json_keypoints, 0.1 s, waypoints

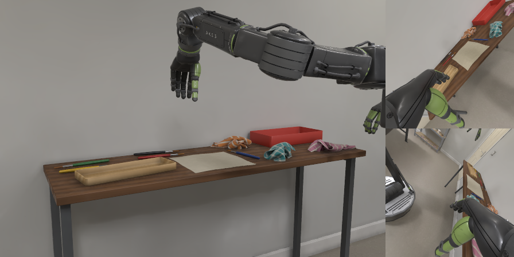R 480 -202 140, 0 0 -100, -9 100 0, 96, tips 15 -12 123, 21 106 124, 4 106 125, -13 107 122, -28 104 102. L 262 635 307, 0 0 -100, -100 0 0, 96, tips 15 12 123, 21 -106 124, 4 -106 125, -13 -107 122, -28 -104 102. Base. Camera -772 837 376, 97 -19 -16, -20 -98 0
{"right": {"points": [480.2, -202.1, 259.9, 485.4, -259.3, 139.7, 474.6, -143.8, 140.2], "thumb": [15.0, -12.1, 123.1], "index": [21.1, 105.7, 124.2], "middle": [4.0, 106.3, 125.3], "ring": [-12.5, 106.7, 121.6], "little": [-28.1, 104.4, 102.2]}, "left": {"points": [261.6, 634.5, 426.7, 203.8, 634.9, 306.5, 319.8, 634.9, 306.8], "thumb": [15.0, 12.0, 123.1], "index": [21.1, -105.6, 124.2], "middle": [4.0, -106.2, 125.3], "ring": [-12.6, -106.9, 121.5], "little": [-28.1, -104.4, 102.2]}, "base": [0.0, 0.0, 0.000]}

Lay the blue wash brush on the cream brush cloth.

{"right": {"points": [480.6, -199.5, 259.5, 487.2, -257.3, 139.6, 476.6, -141.7, 139.5], "thumb": [14.9, -12.0, 123.1], "index": [21.1, 105.6, 124.3], "ring": [-12.6, 106.7, 121.6]}, "left": {"points": [264.0, 637.5, 424.5, 205.9, 637.4, 304.6, 321.9, 637.4, 304.5]}, "base": [37.2, 44.9, 0.036]}
